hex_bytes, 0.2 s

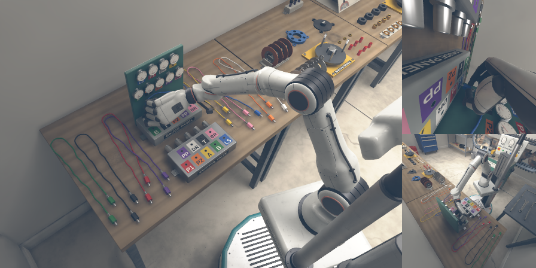R -171 979 794, -77 46 45, -49 3 -87, 0, tips 24 54 154, 25 84 157, 9 64 88, -15 62 79, -32 60 71. Base. Camera 1059, 4 82 57, 100 -5 0

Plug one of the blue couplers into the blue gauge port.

84C8087D6800800800FFF8058247F380C7DB7EA8008008008008008008067F8815800800800
